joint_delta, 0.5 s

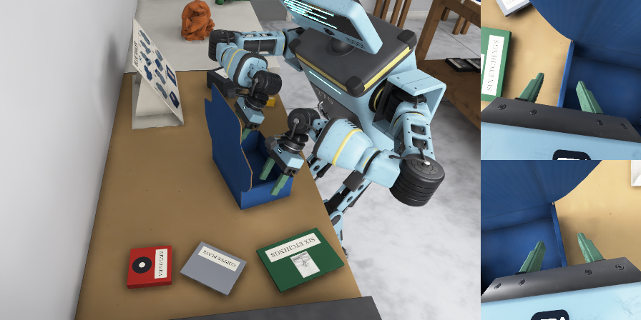R joints 128 17 -89 112 69 -101 98, 502 -38 87, 45 -14 -88, -11 -99 10, 64. L joints 125 51 -85 124 67 -88 64, 525 214 88, 46 3 -89, -12 -99 -9, 64. Torso joints 307. Base. Camera 992 829 841, -39 -65 -66, -87 49 3

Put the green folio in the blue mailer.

R544563569506690509473500 L552534556443714432427500 T501 B500500500
